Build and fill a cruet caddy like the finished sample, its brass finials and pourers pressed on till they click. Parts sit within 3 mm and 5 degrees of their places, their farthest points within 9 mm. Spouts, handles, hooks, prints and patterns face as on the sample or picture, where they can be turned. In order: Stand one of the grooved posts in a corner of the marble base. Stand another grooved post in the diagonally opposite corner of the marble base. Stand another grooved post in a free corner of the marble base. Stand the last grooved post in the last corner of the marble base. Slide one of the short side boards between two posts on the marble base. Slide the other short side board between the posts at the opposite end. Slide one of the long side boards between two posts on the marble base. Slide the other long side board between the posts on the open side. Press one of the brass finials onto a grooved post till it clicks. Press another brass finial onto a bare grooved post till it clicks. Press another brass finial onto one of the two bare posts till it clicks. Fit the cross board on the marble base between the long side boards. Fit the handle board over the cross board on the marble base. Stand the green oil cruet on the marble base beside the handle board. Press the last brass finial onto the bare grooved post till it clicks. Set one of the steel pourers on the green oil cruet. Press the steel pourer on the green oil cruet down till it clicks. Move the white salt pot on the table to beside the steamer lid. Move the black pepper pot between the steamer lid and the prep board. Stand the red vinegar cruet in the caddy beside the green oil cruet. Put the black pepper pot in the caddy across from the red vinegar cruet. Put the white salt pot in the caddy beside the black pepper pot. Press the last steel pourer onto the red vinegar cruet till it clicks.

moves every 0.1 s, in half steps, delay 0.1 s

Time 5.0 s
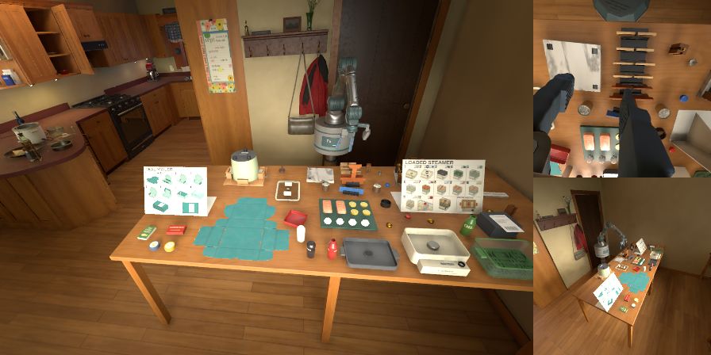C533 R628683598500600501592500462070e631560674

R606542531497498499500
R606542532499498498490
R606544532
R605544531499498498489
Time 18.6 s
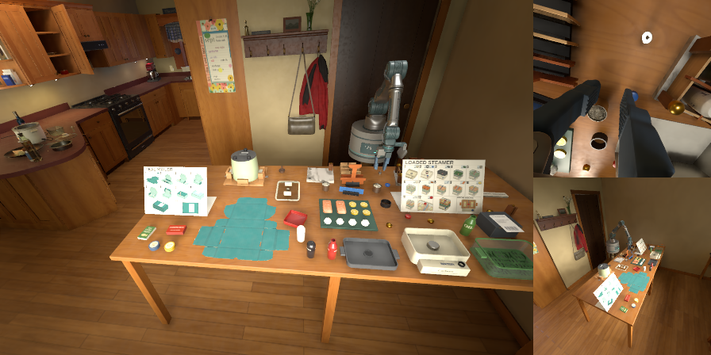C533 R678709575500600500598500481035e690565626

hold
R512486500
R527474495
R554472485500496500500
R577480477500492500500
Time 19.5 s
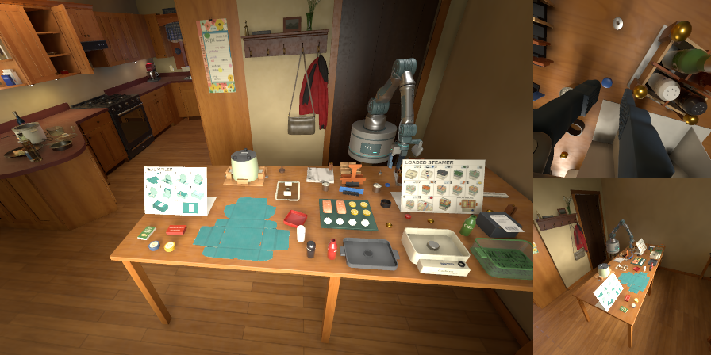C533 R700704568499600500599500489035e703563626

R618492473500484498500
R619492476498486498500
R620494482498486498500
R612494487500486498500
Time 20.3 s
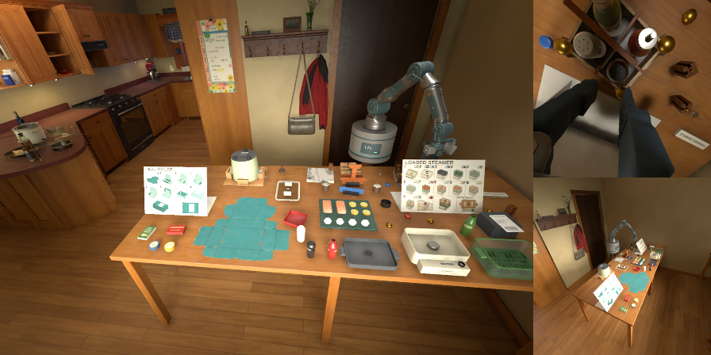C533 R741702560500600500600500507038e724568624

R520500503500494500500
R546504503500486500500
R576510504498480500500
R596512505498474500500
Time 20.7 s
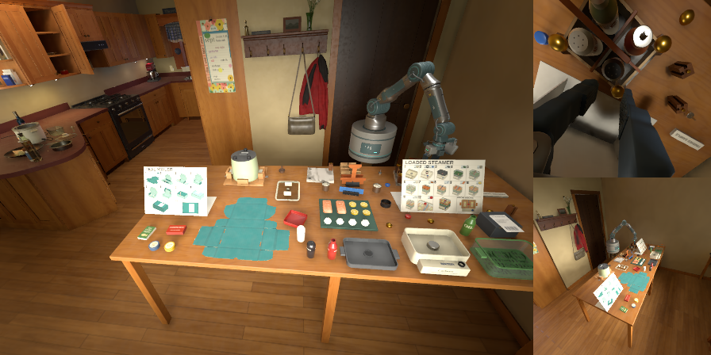C533 R745703560500600500599500512038e727569623

R614512508500468500500
R625516508500464500503
R627518506501460498503
R623520507501458498503
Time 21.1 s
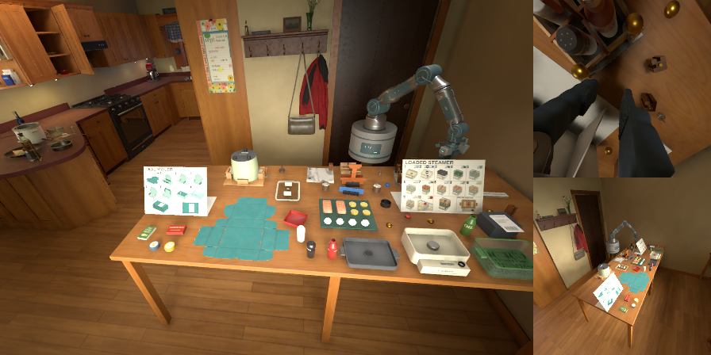C533 R772707561499600500593501537038e743577623

R602522505499472497500
R576528506498488499500
R539528504
R512524503
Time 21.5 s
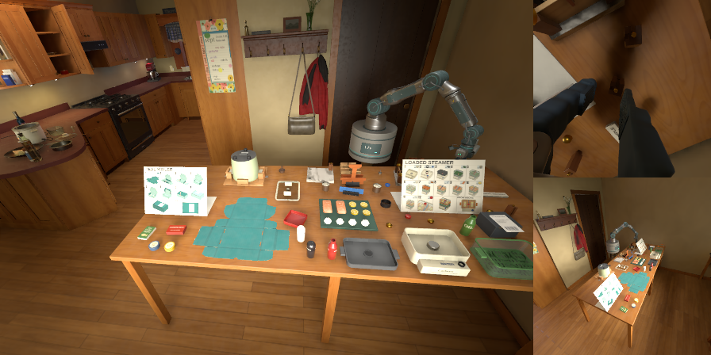C533 R790712562499600500586501552041e752584622

R499512502499500497500
hold
hold
R499496502
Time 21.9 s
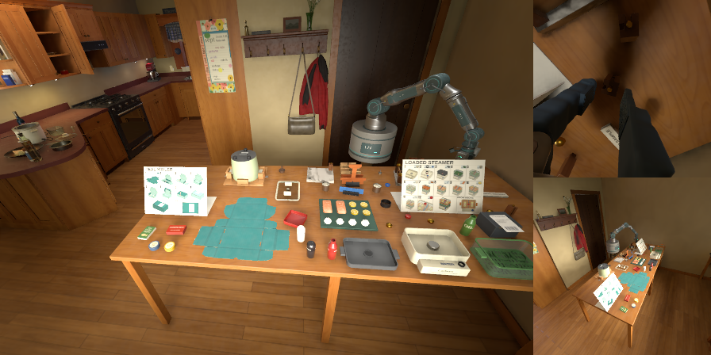C533 R792715562500600500585500552041e753586622

R497500501
R492514498
R489530495
R492542498
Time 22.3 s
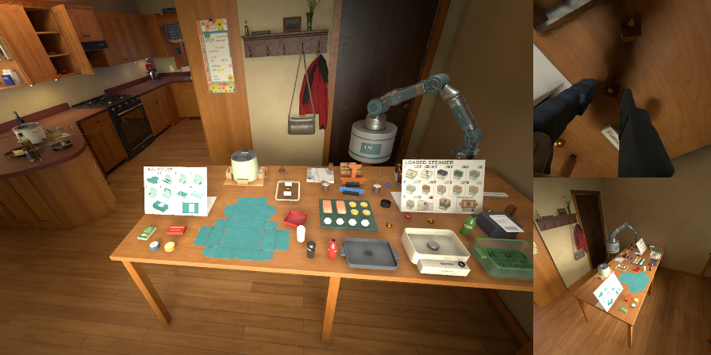C533 R791718561500600500585500552041e753587621

R497546501500500500493
R497538501
R495524501
R495508501
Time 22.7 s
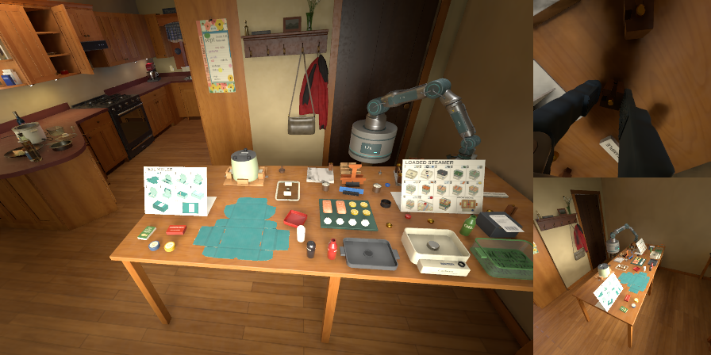C533 R790727560500600500585500552034e754594618

hold
hold
R499498502500500500466
hold
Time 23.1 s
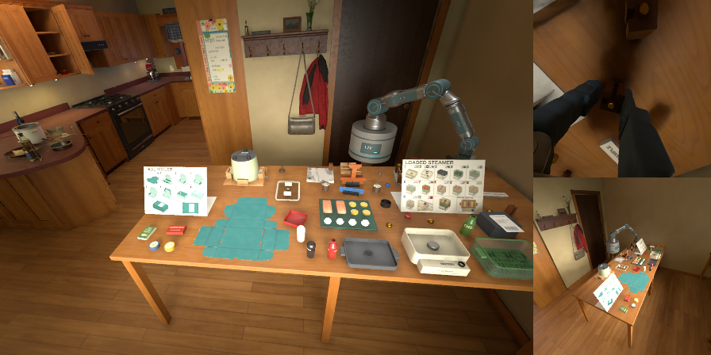C533 R790727560500600500585500552027e754594617

hold
hold
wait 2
R498476503
R497452505
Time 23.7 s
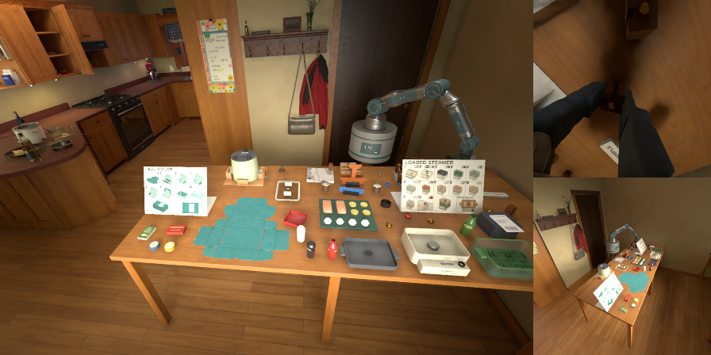C533 R790727560500600500585500552027e754594617

R490424513
R477408526
R459404548500506500500
R442414568500512500500
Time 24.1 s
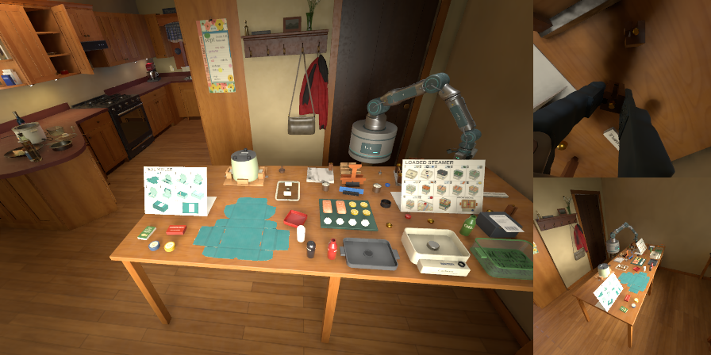C533 R788714563500600499585500552027e751584622

R427438585502526501500
R418460594502536501500
R415480599502536501500
R411488600502532501500
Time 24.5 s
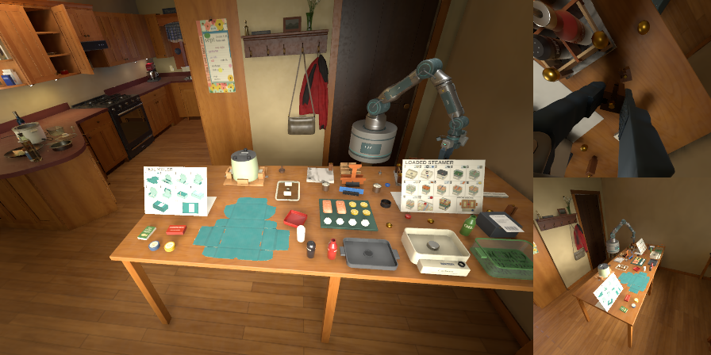C533 R774701579500600499593500537027e741565634

R408492596502530501500
R403494592502528501500
R395494582502526500500
R389494572502526500500
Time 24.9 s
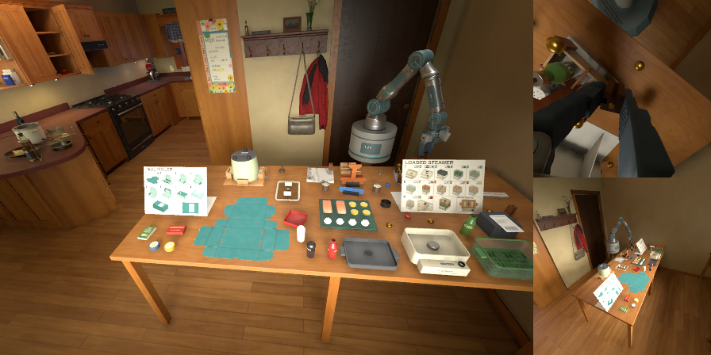C533 R752699600501600499599499513027e728552646

R383496559502528502500
R377496546500530502500
R372496533500538502500
R369496520500546502500
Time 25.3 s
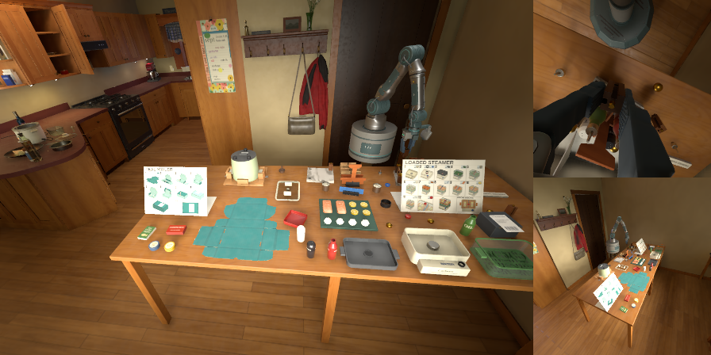C533 R731699611501600500600499496027e718548650

R368498506502548502500
R368498493501544504500
R366498487501540504500
R367498484500538504500
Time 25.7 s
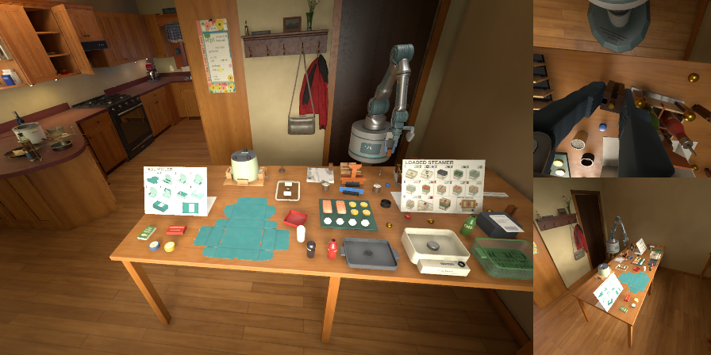C533 R704698612502600500593498464027e704547651

R367498481499536503500
R367498481499536503500
R365498480501536502500
R366498481501536502500
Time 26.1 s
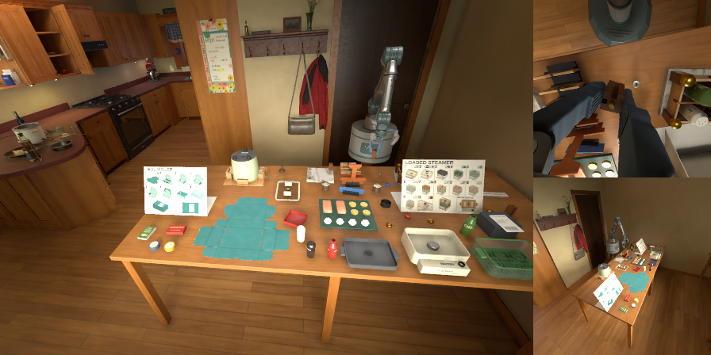C533 R676698609502600500580498440027e690549650

R367498480500536503500
R367498482500536503500
R367498481500536503500
R366498479500536503500
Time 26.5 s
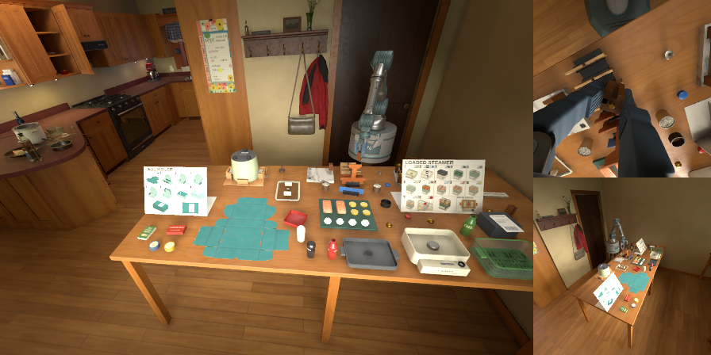C533 R646698604502600500559499419027e672555648

R366498479501536503500
R368498480501536503500
R369498481501536503500
R369498482499536502500
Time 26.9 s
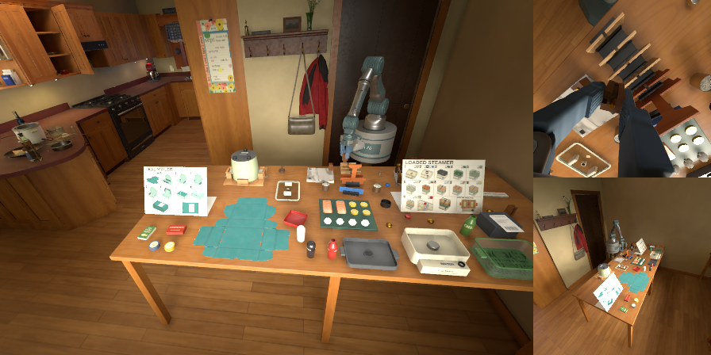C533 R622698601502600500539499408027e662561646

R369498480499536502500
R368498481499538502500
R371500480500542502500
R373504482499544504500
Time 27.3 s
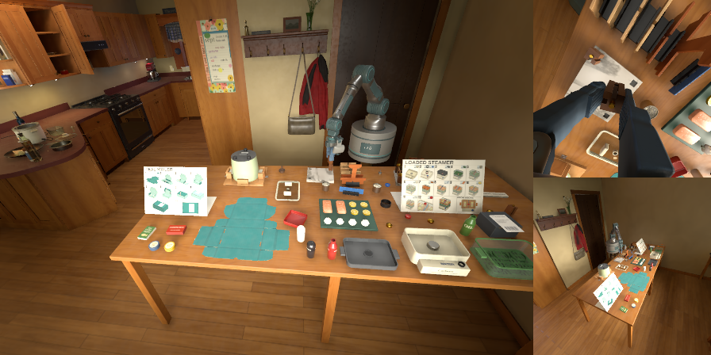C533 R591698596502600500509500400027e644575644

R379510482500542504500
R389518484500536502500
R412538485500520502500
R437556488498506502500
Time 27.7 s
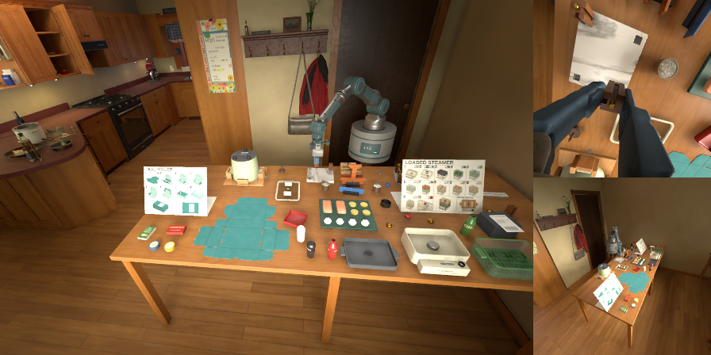C533 R569701593502600500483500401027e634588642

R468570494
R489572498
R502556500
R504534499
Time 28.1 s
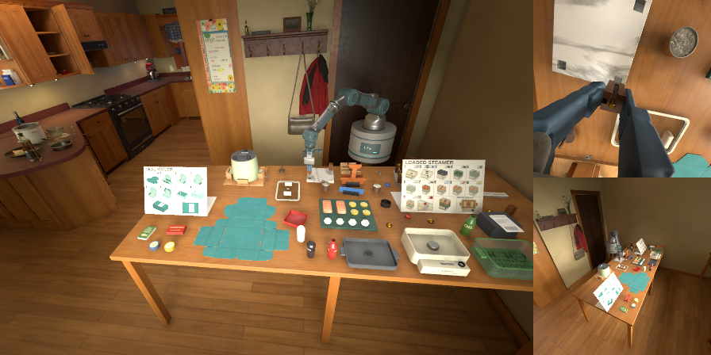C533 R560715591502600500480500402027e627603640

R502514502
R502504502
hold
hold
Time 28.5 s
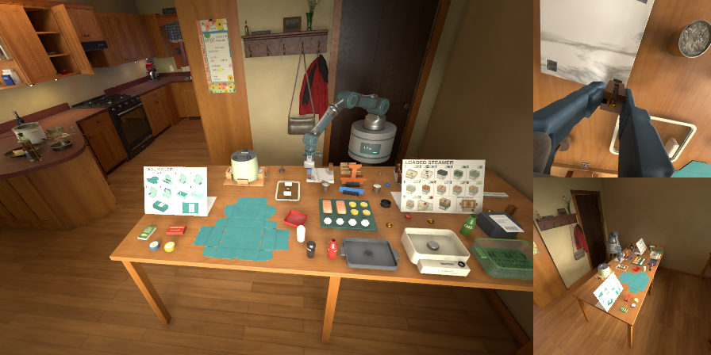C533 R560720591501600499481499402027e627606639

hold
R504496501
R506496501
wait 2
R504496501
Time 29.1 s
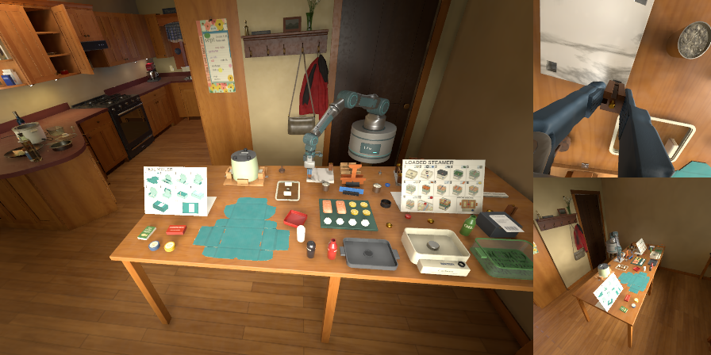C533 R560720591501600499481500402027e627606639

hold
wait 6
R502500500500500502500
R502504500
R502508500500502502500
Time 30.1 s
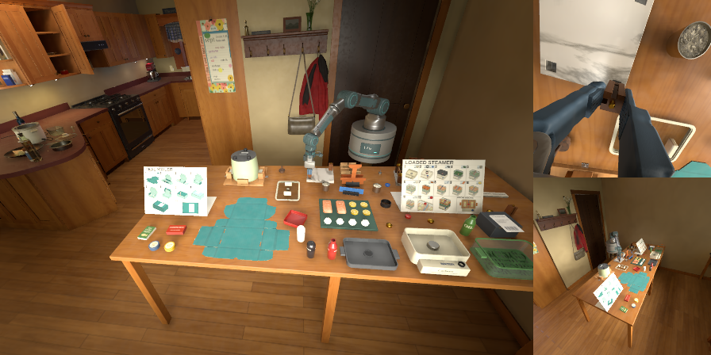C533 R560720591500600500481500402027e627606639

R502508500
R502508500500500502500
R502508502
R504508501
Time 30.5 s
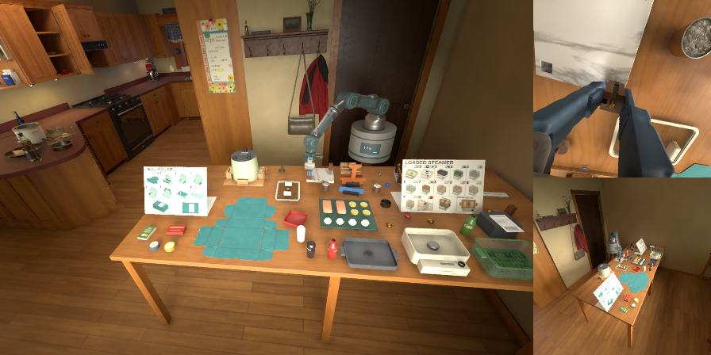C533 R560722591500600500480500402027e627607639

R504510499
R502512500
R502516500
R502518500
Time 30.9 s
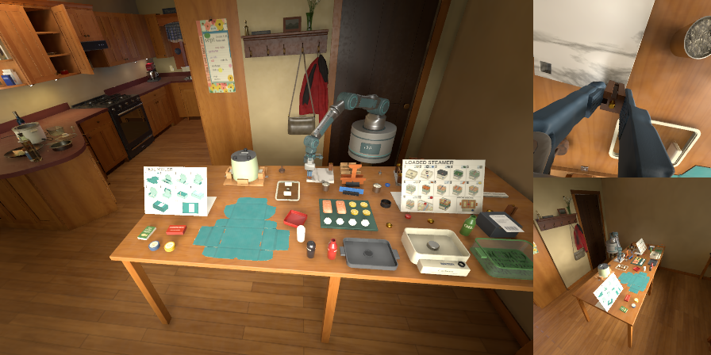C533 R560724591500600501480501402027e626609638

R504520499
R504522499
R504524499
hold
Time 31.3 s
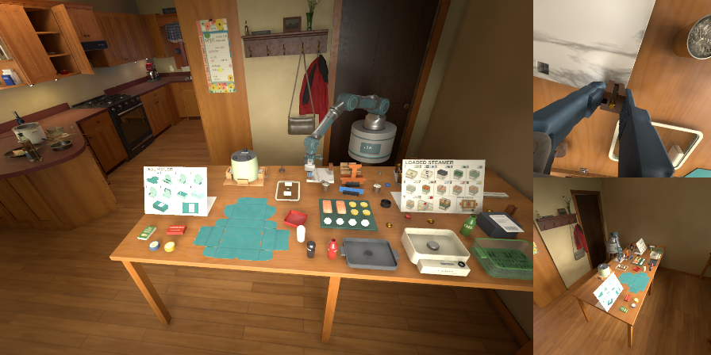C533 R560725591500600501480501402027e626610638

R502516500
R502498500498500500500
hold
hold
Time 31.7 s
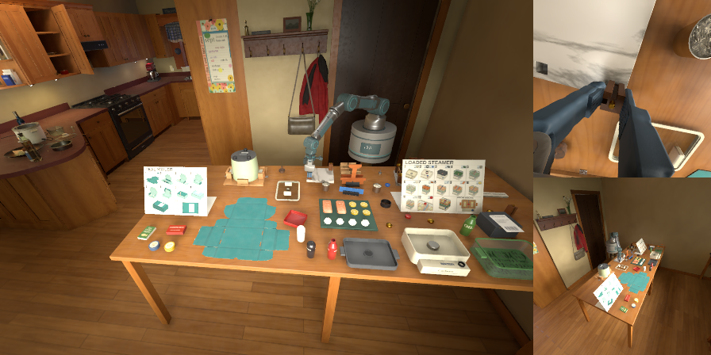C533 R560726591500600501480501402027e626611638

hold
hold
hold
R502496502500500500500
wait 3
R502496502500500500510
R502496502500500500508
hold
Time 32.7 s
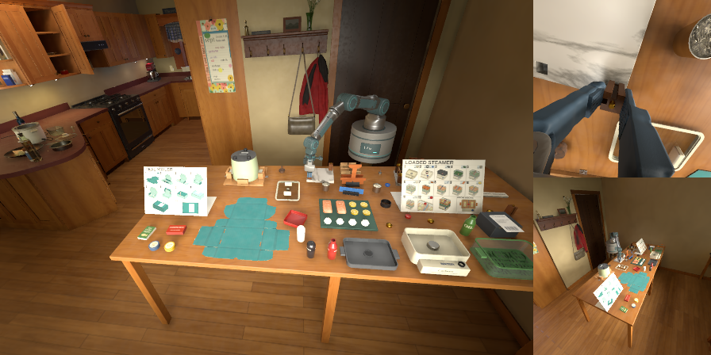C533 R560726591500600501480501402027e626610638

hold
hold
hold
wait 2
R504478499498500500500
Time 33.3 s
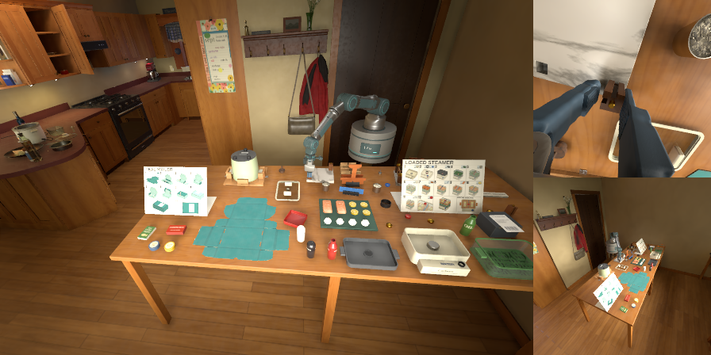C533 R560725591500600501480501402035e626610638

R504454497
R508428498
R519420502498500500500
R550432506498502500500
